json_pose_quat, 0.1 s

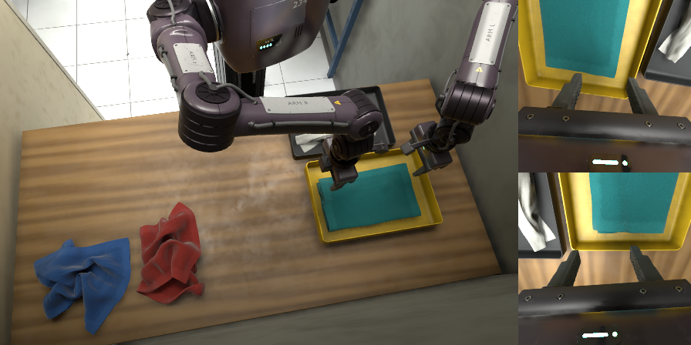R 447 7 144, 0 1 -100, 98 -20 -1, 69. L 509 227 144, 0 0 -100, -98 20 0, 62. Base. Camera 626 -318 1012, -28 17 -94, 43 90 3
{"right": {"position": [0.447, 0.007, 0.144], "rotation": [0.004, -0.775, -0.632, 0.000], "gripper": 0.069}, "left": {"position": [0.509, 0.227, 0.144], "rotation": [0.001, -0.633, 0.774, 0.000], "gripper": 0.062}, "base": [0.000, 0.000, 0.000]}

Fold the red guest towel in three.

{"right": {"position": [0.445, 0.005, 0.149], "rotation": [0.002, -0.772, -0.635, 0.000]}, "left": {"position": [0.508, 0.228, 0.149], "rotation": [0.000, -0.635, 0.773, 0.003]}}
